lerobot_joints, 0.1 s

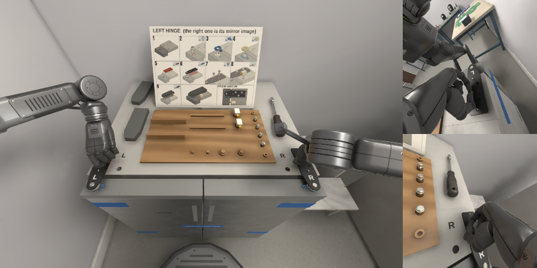R joints 98 68 -106 134 43 -92 110, 416 -316 6, 3 -2 -100, 76 -65 4, 0, tips 20 40 105, 19 50 107, 7 45 63, -11 43 56, -22 42 51. L joints 99 50 -105 85 122 -105 -133, 411 307 6, -5 -1 -100, 97 22 -5, 0, tips 16 -36 106, 20 -56 107, 6 -45 64, -10 -43 56, -22 -42 51. Torso joints 222. Base. Head 0 43. Camera 132 1 464, 65 0 -76, 0 -100 0
{"right_j1.pos": 98.4, "right_j2.pos": 68.3, "right_j3.pos": -106.0, "right_j4.pos": 134.1, "right_j5.pos": 43.3, "right_j6.pos": -92.0, "right_j7.pos": 110.2, "right_grip.pos": 0, "right_thumb_x.pos": 19.9, "right_thumb_y.pos": 40.1, "right_thumb_z.pos": 104.6, "right_index_x.pos": 19.4, "right_index_y.pos": 50.4, "right_index_z.pos": 107.0, "right_middle_x.pos": 6.5, "right_middle_y.pos": 44.9, "right_middle_z.pos": 62.9, "right_ring_x.pos": -10.6, "right_ring_y.pos": 43.1, "right_ring_z.pos": 55.7, "right_little_x.pos": -22.3, "right_little_y.pos": 42.1, "right_little_z.pos": 51.0, "left_j1.pos": 99.3, "left_j2.pos": 50.5, "left_j3.pos": -105.3, "left_j4.pos": 84.6, "left_j5.pos": 121.7, "left_j6.pos": -104.9, "left_j7.pos": -133.1, "left_grip.pos": 0, "left_thumb_x.pos": 16.5, "left_thumb_y.pos": -35.9, "left_thumb_z.pos": 105.6, "left_index_x.pos": 20.3, "left_index_y.pos": -56.2, "left_index_z.pos": 107.5, "left_middle_x.pos": 6.5, "left_middle_y.pos": -44.7, "left_middle_z.pos": 63.9, "left_ring_x.pos": -9.7, "left_ring_y.pos": -43.1, "left_ring_z.pos": 56.5, "left_little_x.pos": -22.1, "left_little_y.pos": -41.5, "left_little_z.pos": 51.1, "t1.pos": 221.5, "forward.pos": 0.0, "left.pos": 0.0, "turn_left.pos": 0.0, "pan.pos": 0.1, "tilt.pos": 43.1}

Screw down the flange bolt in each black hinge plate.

{"right_j1.pos": 97.8, "right_j2.pos": 59.7, "right_j3.pos": -105.0, "right_j4.pos": 129.0, "right_j5.pos": 53.2, "right_j6.pos": -106.5, "right_j7.pos": 132.4, "right_grip.pos": 0, "right_thumb_x.pos": 19.1, "right_thumb_y.pos": 47.1, "right_thumb_z.pos": 101.5, "right_index_x.pos": 21.1, "right_index_y.pos": 42.5, "right_index_z.pos": 101.8, "right_middle_x.pos": 6.5, "right_middle_y.pos": 44.4, "right_middle_z.pos": 63.6, "right_ring_x.pos": -10.8, "right_ring_y.pos": 43.4, "right_ring_z.pos": 55.2, "right_little_x.pos": -21.9, "right_little_y.pos": 42.1, "right_little_z.pos": 51.2, "left_j1.pos": 101.0, "left_j2.pos": 46.9, "left_j3.pos": -108.1, "left_j4.pos": 88.1, "left_j5.pos": 114.2, "left_j6.pos": -109.6, "left_j7.pos": -148.3, "left_grip.pos": 0, "left_thumb_x.pos": 18.2, "left_thumb_y.pos": -43.3, "left_thumb_z.pos": 101.8, "left_index_x.pos": 20.7, "left_index_y.pos": -47.5, "left_index_z.pos": 102.6, "left_middle_x.pos": 6.4, "left_middle_y.pos": -44.5, "left_middle_z.pos": 64.6, "left_ring_x.pos": -10.7, "left_ring_y.pos": -42.8, "left_ring_z.pos": 57.2, "left_little_x.pos": -21.8, "left_little_y.pos": -41.5, "left_little_z.pos": 51.0, "t1.pos": 222.4, "forward.pos": -0.2, "left.pos": 0.0, "turn_left.pos": 0.0, "pan.pos": 0.0, "tilt.pos": 43.0}
